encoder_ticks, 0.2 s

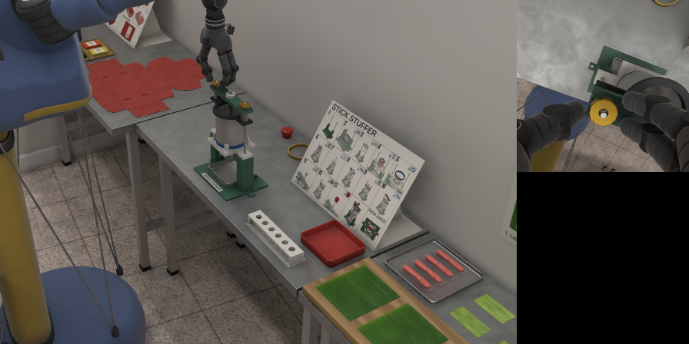R joints 116 33 -120 131 -65 6 -110, 568 -127 326, 0 0 -100, 41 -91 0, 38, tips 0 -31 176, 15 30 178, -15 30 178. Torso joints 812. Base. Camera -201 -2009 1330, 36 75 -56, 90 -43 1
3365,2418,682,3537,1310,2119,798,38,0,-31,176,15,30,178,-15,30,178,812,0,0,2048

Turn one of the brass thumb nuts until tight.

3364,2417,682,3538,1310,2118,799,37,0,-29,176,15,28,178,-15,28,178,812,0,0,2048
